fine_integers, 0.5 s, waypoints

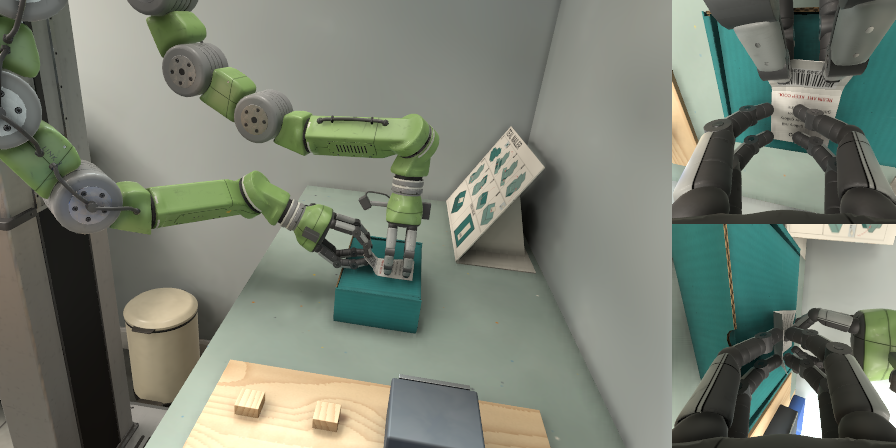R 533 80 924, 90 9 -42, 42 5 91, 1, tips 18 -8 147, 18 9 147, -18 8 146, -18 -10 148. L 604 62 912, 0 -18 -98, 1 98 -18, 21, tips 18 17 146, 18 -19 147, -18 -20 147, -18 18 146. Base. Camera 573 -813 1381, -10 91 -41, 99 14 7
53317,8043,92441,14468,16194,10265,145,1795,-809,14731,1842,936,14687,-1842,812,14635,-1842,-1011,14763,60353,6169,91188,190,31237,-2821,2058,1799,1709,14561,1842,-1949,14662,-1842,-1991,14671,-1842,1841,14561,0,0,0

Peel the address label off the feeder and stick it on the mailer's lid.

53377,8143,92530,14458,16203,10279,161,1799,-495,14588,1842,1231,14588,-1842,1249,14635,-1842,-676,14612,60111,6198,89942,250,31334,-2984,3392,1734,3065,14948,1842,-1978,14671,-1842,-1970,14687,-1842,2611,14984,60,66,7
